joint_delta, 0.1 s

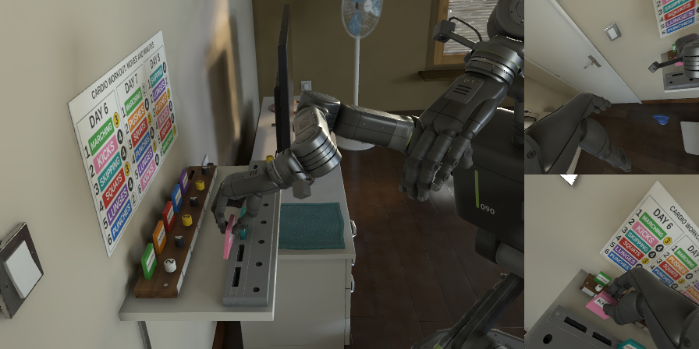R joints 126 28 -95 84 -130 95 -95, 690 -203 993, 29 -21 -93, 76 -54 36, 4, tips 15 36 124, 23 55 125, 6 54 125, -10 40 61, -21 40 55. L joints 154 27 -88 80 99 -99 54, 508 114 1179, 0 0 -100, -100 0 0, 96, tips 15 12 123, 21 -106 124, 4 -106 125, -13 -107 122, -28 -104 102. Torso joints 128. Base. Camera 1011 503 1501, -44 -77 -46, -85 52 -7

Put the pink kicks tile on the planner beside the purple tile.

R519578495553493492469496t502522491i498490496m500491495r500500497l500500499 B500500500
